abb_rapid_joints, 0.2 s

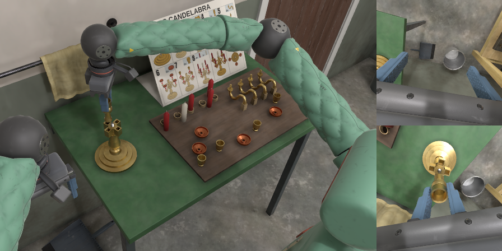R joints 108 9 -87 83 -73 97 -152, 750 188 242, 0 0 -100, -73 68 0, 28. L joints 158 79 -125 123 117 -110 45, 499 469 301, 0 0 -100, 0 100 0, 110. Torso joints 443. Base. Camera 21 532 1019, 50 -46 -74, -62 -78 7
T_ROB_R: MoveAbsJ [108.0,8.6,-87.2,82.7,-73.4,97.1,-151.6], vmax, fine, tool0;
T_ROB_R: g_MoveTo 27.7;
T_ROB_L: MoveAbsJ [158.0,79.2,-125.3,123.1,117.1,-110.2,45.0], vmax, fine, tool0;
T_ROB_L: g_MoveTo 110.0;
Set_torso [443.2];
Set_base [0.0,0.0,0.0];

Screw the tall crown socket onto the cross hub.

T_ROB_R: MoveAbsJ [108.0,8.7,-87.1,82.9,-73.3,97.2,-151.5], vmax, fine, tool0;
T_ROB_R: g_MoveTo 24.1;
Set_base [-0.1,0.1,0.0];
